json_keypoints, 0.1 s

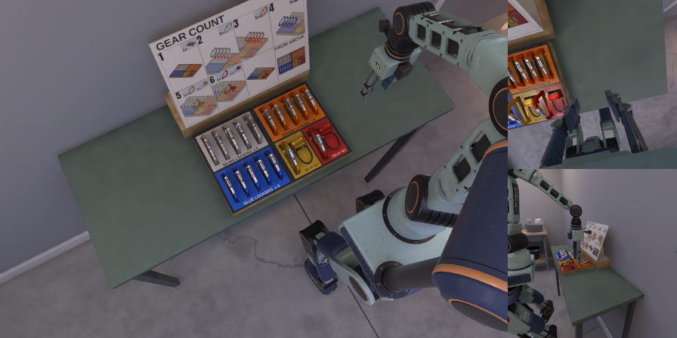R 365 -103 173, 0 0 -100, 2 -100 0, 60. Base. Camera 32 454 1143, 28 -15 -95, -48 -88 0
{"arm": {"points": [365.1, -102.6, 292.7, 364.0, -62.7, 172.6, 365.2, -143.0, 172.8]}, "base": [0.0, 0.0, 0.000]}

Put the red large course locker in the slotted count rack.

{"done": true}
